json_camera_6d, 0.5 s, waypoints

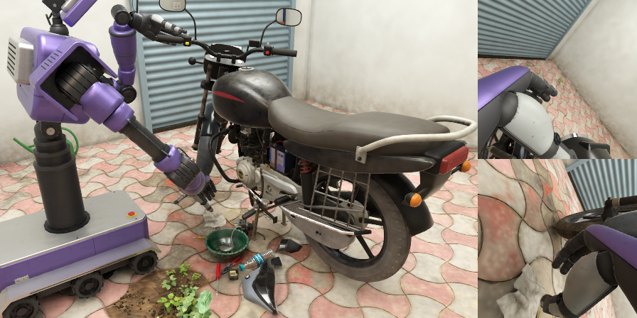R -187 273 2277, 43 70 57, -30 -49 82, 71, tips 26 33 218, 37 130 219, 7 130 219, -22 131 213, -48 133 191. L -328 -720 2119, 95 31 10, 2 25 -97, 168, tips 26 19 216, 37 -182 218, 7 -183 219, -22 -184 213, -49 -181 180. Camera 1285, -1 -91 -41
{"right": {"position": [-0.187, 0.273, 2.277], "rotation": [-0.851, 0.525, -0.001, -0.301, -0.487, 0.820], "gripper": 0.071, "thumb": [0.026, 0.033, 0.218], "index": [0.037, 0.130, 0.219], "middle": [0.007, 0.130, 0.219], "ring": [-0.022, 0.131, 0.213], "little": [-0.048, 0.133, 0.191]}, "left": {"position": [-0.328, -0.720, 2.119], "rotation": [0.325, -0.917, -0.233, 0.023, 0.254, -0.967], "gripper": 0.168, "thumb": [0.026, 0.019, 0.216], "index": [0.037, -0.182, 0.218], "middle": [0.007, -0.183, 0.219], "ring": [-0.022, -0.184, 0.213], "little": [-0.049, -0.181, 0.180]}}

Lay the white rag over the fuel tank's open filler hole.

{"right": {"position": [-0.166, 0.326, 2.314], "rotation": [-0.850, 0.527, 0.004, -0.301, -0.491, 0.818], "gripper": 0.057, "thumb": [0.026, 0.039, 0.218], "index": [0.037, 0.123, 0.219], "middle": [0.007, 0.120, 0.219], "ring": [-0.022, 0.121, 0.213], "little": [-0.048, 0.124, 0.191]}, "left": {"position": [-0.328, -0.721, 2.118], "rotation": [0.325, -0.916, -0.234, 0.020, 0.254, -0.967], "gripper": 0.168, "thumb": [0.026, 0.018, 0.216], "index": [0.037, -0.182, 0.218], "middle": [0.007, -0.183, 0.219], "ring": [-0.022, -0.184, 0.213], "little": [-0.049, -0.181, 0.180]}}
